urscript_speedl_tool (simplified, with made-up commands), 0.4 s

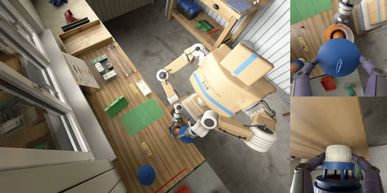R 271 1145 171, 0 64 -77, 100 0 0, 62, tips 0 -40 146, 0 39 146. L 284 908 121, 1 100 0, 96 -1 29, 104, tips 0 62 146, 0 -59 147. Base. Camera 1168, 1 92 40, 100 -1 0

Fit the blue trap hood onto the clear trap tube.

right: speedl(in_tool([0.000, 0.000, 0.000, 0.00, 0.00, 0.00]), a=5)
right: rq_move(164)
right: set_thumb([0.000, 0.029, -0.006])
right: set_index([0.000, -0.038, -0.010])
left: speedl(in_tool([0.090, -0.001, 0.016, -0.06, 0.03, -0.59]), a=5)
left: rq_move(74)
left: set_thumb([0.000, 0.000, 0.000])
left: set_index([0.000, 0.000, 0.000])
set_base([0.000, 0.000, 0.000])
